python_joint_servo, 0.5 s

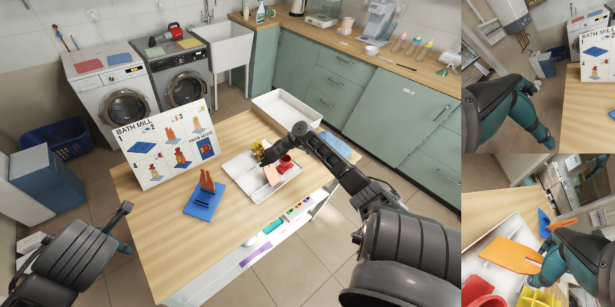R joints -17 45 35 73 90 -78 -121, 368 -645 91, 40 -15 -90, 35 94 0, 31, tips 15 13 124, 15 75 125, 6 44 67, -10 42 59. L joints 80 19 -82 104 45 -92 96, 527 -45 327, 1 -15 -99, -98 -20 2, 96, tips 15 12 123, 21 -106 124, 4 -106 125, -13 -107 122. Torso joints 580. Base. Camera 201 -66 821, 34 -56 -76, -85 -53 0
right.servo_j([-0.303, 0.785, 0.610, 1.266, 1.573, -1.359, -2.117])
right.gripper.move(0.031)
right.move_thumb(0.015, 0.013, 0.124)
right.move_index(0.015, 0.075, 0.125)
right.move_middle(0.006, 0.044, 0.067)
right.move_ring(-0.010, 0.042, 0.059)
left.servo_j([1.394, 0.324, -1.430, 1.813, 0.787, -1.606, 1.673])
left.gripper.move(0.096)
left.move_thumb(0.015, 0.012, 0.123)
left.move_index(0.021, -0.106, 0.124)
left.move_middle(0.004, -0.106, 0.125)
left.move_ring(-0.013, -0.107, 0.122)
torso.move(0.580)
base.move(0.000, 0.000, 0.000)

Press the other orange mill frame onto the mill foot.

right.servo_j([-0.428, 0.768, 0.698, 1.626, 1.541, -1.390, -1.767])
right.gripper.move(0.016)
right.move_thumb(0.015, 0.019, 0.124)
right.move_index(0.015, 0.070, 0.125)
right.move_ring(-0.010, 0.041, 0.060)
